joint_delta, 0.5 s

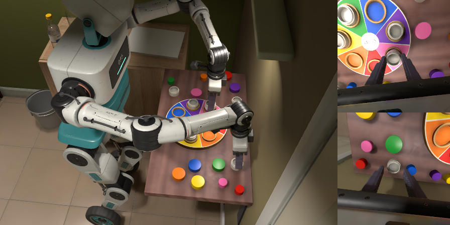R joints 102 20 -109 58 -76 77 -151, 631 -167 55, 13 1 -99, -11 99 0, 58. L joints 109 18 -110 85 110 -79 68, 493 71 61, -1 0 -100, -12 99 0, 45. Torso joints 357. Base. Camera 527 -854 1094, -14 62 -77, 97 22 0

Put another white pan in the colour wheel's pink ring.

R475503493509486472508500 L479498492500483517503492
